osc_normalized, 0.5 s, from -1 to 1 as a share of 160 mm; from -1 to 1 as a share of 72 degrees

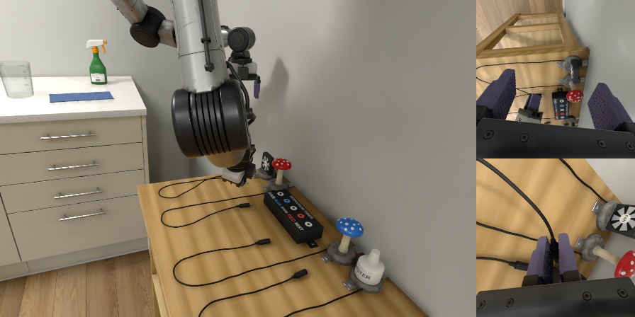R 277 -209 906, 47 29 -83, 80 26 54, 12. L 445 -37 1091, 1 -9 -100, 79 -61 6, 94. Base. Camera -323 -729 1375, 67 59 -45, 69 -72 8

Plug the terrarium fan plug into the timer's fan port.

[0.053, -0.170, 0.096, 0.325, -0.160, -0.358, 1.00, 0.000, 0.000, 0.000, 0.000, 0.000, 0.000, -1.00, 0.000, 0.000, 0.000]
